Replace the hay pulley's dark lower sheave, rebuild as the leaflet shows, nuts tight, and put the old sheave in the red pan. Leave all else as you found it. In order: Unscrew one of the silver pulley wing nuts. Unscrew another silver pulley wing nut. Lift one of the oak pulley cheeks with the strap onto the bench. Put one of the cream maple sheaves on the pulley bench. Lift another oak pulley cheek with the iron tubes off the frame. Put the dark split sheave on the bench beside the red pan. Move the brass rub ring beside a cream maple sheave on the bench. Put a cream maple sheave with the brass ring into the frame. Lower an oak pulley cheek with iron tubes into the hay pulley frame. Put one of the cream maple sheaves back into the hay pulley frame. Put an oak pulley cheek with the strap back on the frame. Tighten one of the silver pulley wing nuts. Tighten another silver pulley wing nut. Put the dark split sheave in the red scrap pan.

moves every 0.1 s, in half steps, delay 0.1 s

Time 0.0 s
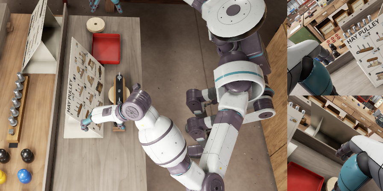C559 R479810561499600500400499502119t521486652i530630654m506630655e558818641 L487799389500600500600500499119t522514652i530370654m506370654e587813334

hold
B498502501
B492508502
B484515504
B476522506
B470528508
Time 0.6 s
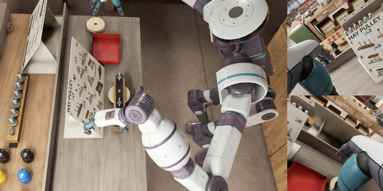C559 R483810554500600499400500501119t521486652i530630654m506630655e562818634 L494799382500600499600500500119t522514652i530370654m506370654e595813328

B467531509
B466532509
B467531509
B471528508
B476523506
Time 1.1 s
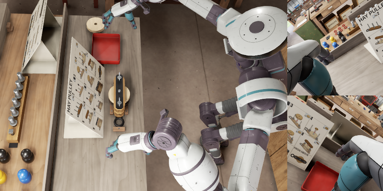C559 R500809530499600500400499498119t521486652i530630654m506630655e575818614 L517799359500600500600500503119t522514652i530370654m506370654e619813309

B482516504
B490509503
hold
hold
hold
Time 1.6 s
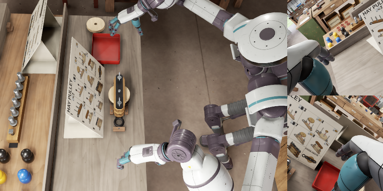C559 R505810524499600500400499497119t521486652i530630654m506630655e579818608 L523799353500600500600500504119t522514652i530370654m506370654e626813304

hold
hold
hold
hold
hold
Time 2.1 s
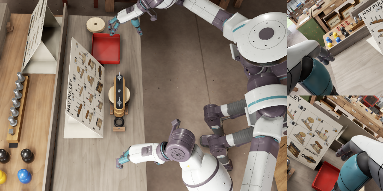C559 R505810524499600500400499497119t521486652i530630654m506630655e579818608 L523799353500600500600500504119t522514652i530370654m506370654e626813304

hold
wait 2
Li501500500
Li502500500m501500500
Li503500500m503500500
hold
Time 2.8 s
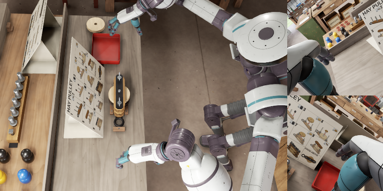C559 R505810524499600500400499497119t521486652i530630654m506630655e579818608 L523799353500600500600500504119t522514652i532371654m507370654e626813304

Li502500500
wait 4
Ri501500500
Ri502500500m502500500
Ri503500500m503500500
hold
hold
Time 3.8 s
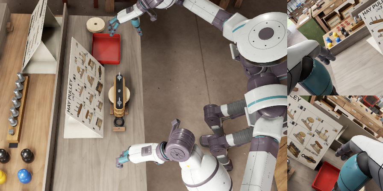C559 R505810524499600500400499497119t521486652i533629654m509630655e579818608 L523799353500600500600500504119t522514652i534371654m509370654e626813304

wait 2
Ri501500500
R500504492t500503501i501494501m500497500 L497504509t500497501i500506501m500503500
R499512477t500506501i500491501m500493500 L492510528504504501500t500494501i500509501m500507500
R498524456t500509501i500489500m500490500e484496485 L486520553507508501500t500491501i500511500m500510500
R497534434t500510501i500490500m500489500e477488478 L481530575509512503500t500490501i500510500m500511500
R497540419t500510500i500490500m500489500e467498465 L477538591511514503500t500490500i500510500m500511500
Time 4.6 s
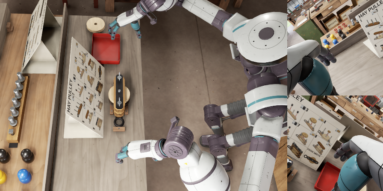C559 R504813517499600500400499497105t522494653i533618655m509622654e576817605 L521802361499600503600501500105t522506653i534382655m509378654e621815306

R498544415t500511500i500490500m500490500 L474540597511514503500t500489500i500510500m500511500
R498546412500498500500t500510500i500495500m501490500 L473538598511514503500t500489500i500511500m500511500
R497546414t500504500i500495500m501495500 L474538597511514503500t500490500i500511500m500511500
R498544415t500504500m500495500 L474538597513514504500t500489500i500511500m500511500
R498544415t500501500i500498500m500499500 L474538597513514504500t500490500i500505500m500511500e458534529
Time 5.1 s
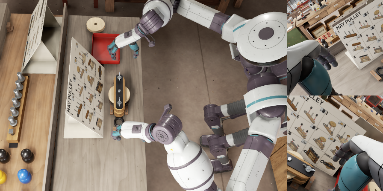C559 R503825494500600500400500496080t522507653i533607655m509608654e565822590 L513812388498599513599504487072t522490653i534399655m509396654e608825313

R498538424t500514500i500494500m500493499 L475538598513514504500t500490500i500505500m500505500e458534532
R499530443t500501500i501500500m500499500 L475536598513514504500t500498500i500503500m500505500e458536535
R499518466t500505500i500497500m500497500 L475538598513514504500t500498500i500503500
R500508486t500495500i500503500m500502501 L475538598513514504500m500501500
L475538598513514504500t500488498i500506499m500505498
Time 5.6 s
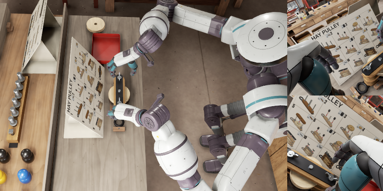C559 R503833478500600500400500496070t522513654i534603655m509604654e559825581 L506822416498597525596509474055t522481653i533405655m509405654e596835324

R501500501m500502500 L475538595513514504500t500498500i500501500m501500500
L477534585510512504500i500499500
L482526566509510503500m500498501
L488516541506506503500
L496508518
